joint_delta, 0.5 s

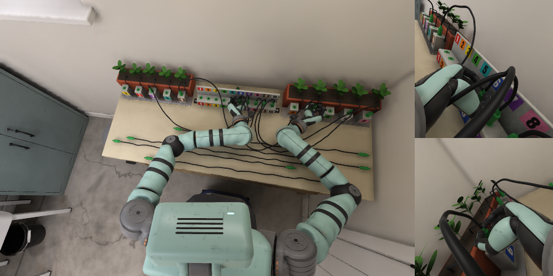R joints 52 52 -54 99 123 114 -36, 637 -336 96, 99 -8 -12, -9 -100 -2, 0, tips 15 30 91, 15 48 92, 6 36 62. L joints 72 14 -68 80 132 116 -44, 635 -19 71, 89 -33 -32, -32 -94 9, 0, tips 15 -29 89, 16 -47 90, 6 -37 58. Torso joints 215. Base. Camera 195 -36 940, 25 15 -96, 18 -98 -10

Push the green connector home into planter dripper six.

R498503500507496506497500t502514492i503485491m500500497 L502503498509494511496510t500506501i498491501m500500505 B500500500
